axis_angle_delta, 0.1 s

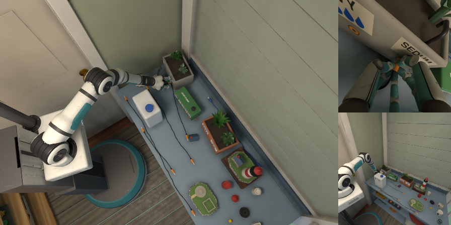R 691 352 44, 70 4 -71, -16 -96 -22, 7, tips 0 -13 146, 21 -7 145, 7 10 146, -6 7 144, -10 -3 144. Base. Camera 529 -333 1474, 7 32 -95, 95 -32 -4

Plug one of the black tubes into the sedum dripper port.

position: 0.6 -0.1 0.2; rotation: -0.13 0.90 0.42 3.4; gripper: 1.0; thumb: 0.0 2.0 -1.3; index: -2.2 0.8 -1.4; middle: -1.7 -2.4 -2.2; ring: 1.5 -2.0 -1.9; little: 2.3 0.8 -1.9
base: -0.1 0.0 0.0
